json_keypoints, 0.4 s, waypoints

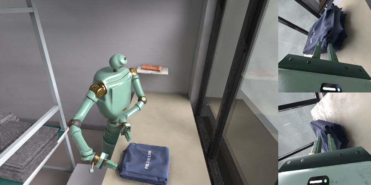R 483 -521 903, 82 39 -41, -38 -16 -91, 21. L 396 -249 894, 81 -52 -28, -42 -19 -89, 21. Base. Camera 1044 -1052 1877, -50 73 -47, 82 57 1
{"right": {"points": [384.3, -567.1, 952.6, 491.0, -517.2, 921.7, 475.5, -523.9, 884.5]}, "left": {"points": [299.1, -186.4, 927.1, 387.5, -252.7, 876.0, 404.7, -245.0, 911.9]}, "base": [0.0, 0.0, 0.000]}

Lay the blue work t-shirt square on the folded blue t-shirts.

{"right": {"points": [384.4, -566.3, 961.5, 491.9, -516.1, 931.6, 473.1, -524.2, 888.5]}, "left": {"points": [296.4, -184.7, 933.6, 382.7, -251.9, 878.7, 403.4, -242.6, 920.5]}, "base": [0.1, 0.0, 0.000]}
